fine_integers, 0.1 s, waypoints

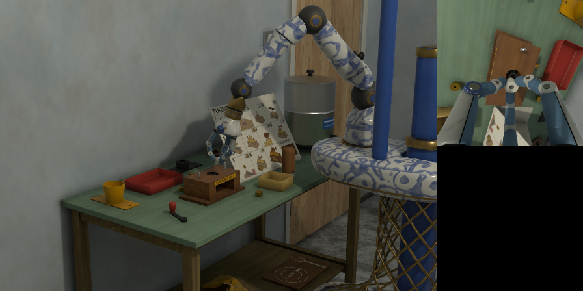R 424 377 137, 23 20 -95, 95 -26 17, 17, tips 0 -15 146, 16 9 146, -14 8 145. Base. Camera -836 2074 750, 58 -78 -26, -80 -60 0
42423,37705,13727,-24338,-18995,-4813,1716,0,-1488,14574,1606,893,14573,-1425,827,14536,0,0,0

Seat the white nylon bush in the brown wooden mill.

44862,37368,11293,-24308,-18977,-5224,279,0,-388,14074,7,-7,13773,-25,229,13836,7,5,-1
